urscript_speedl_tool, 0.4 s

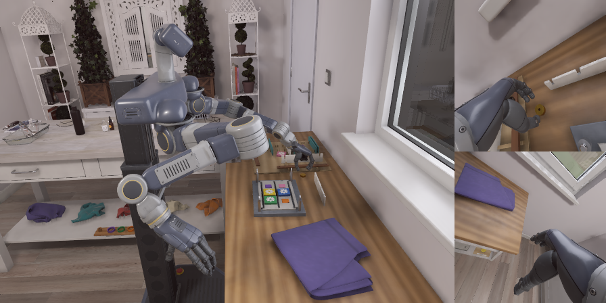R -124 555 603, 0 100 0, 96 0 -27, 96, tips 15 -12 123, 21 106 124, 4 106 125, -13 107 122, -28 104 102. L 342 704 1377, 1 100 0, -98 0 -19, 38, tips 15 -20 124, 24 -73 125, 7 -73 125, -10 -40 66, -21 -39 60. Base. Camera 755, -2 40 92, 100 5 0

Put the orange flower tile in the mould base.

speedl(in_tool([-0.001, 0.000, 0.000, 0.00, 0.00, 0.00]), a=5) # right
rq_move(0) # right
set_thumb([0.000, 0.000, 0.000]) # right
set_index([0.000, 0.000, 0.000]) # right
set_middle([0.000, 0.000, 0.000]) # right
set_ring([0.000, 0.000, 0.000]) # right
set_little([0.000, 0.000, 0.000]) # right
speedl(in_tool([-0.087, -0.040, -0.052, 0.00, 0.00, 0.11]), a=5) # left
rq_move(91) # left
set_thumb([0.000, 0.025, 0.000]) # left
set_index([0.000, -0.024, 0.000]) # left
set_middle([0.000, -0.024, 0.000]) # left
set_ring([0.000, 0.000, 0.000]) # left
set_little([0.000, 0.000, 0.000]) # left
set_base([0.000, 0.000, 0.000])
